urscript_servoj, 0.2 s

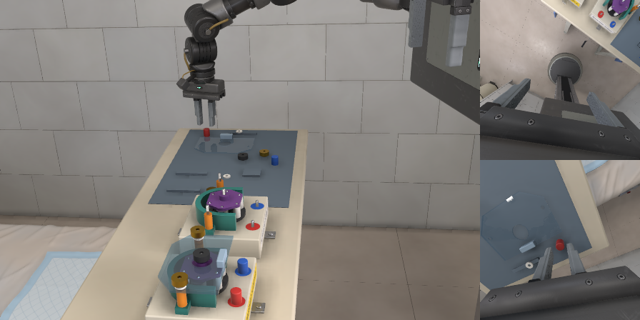R joints 94 53 -126 61 -61 17 -136, 537 -592 46, 0 0 -100, 84 -54 0, 27. L joints 143 27 -83 144 -59 51 -135, 255 142 403, 0 0 -100, 0 -100 0, 110. Torso joints 829. Base. Camera 684 932 623, -14 -90 -42, -98 18 -4
servoj([1.6360, 0.9238, -2.2033, 1.0587, -1.0653, 0.3044, -2.3659]) # right
rq_move(192) # right
servoj([2.5041, 0.4701, -1.4472, 2.5137, -1.0337, 0.8830, -2.3538]) # left
rq_move(0) # left
set_torso([0.829])
set_base([0.000, 0.000, 0.0000])

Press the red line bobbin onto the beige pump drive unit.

servoj([1.5891, 0.9097, -2.1981, 1.0313, -1.0278, 0.3061, -2.3624]) # right
set_base([0.000, 0.000, -0.0001])
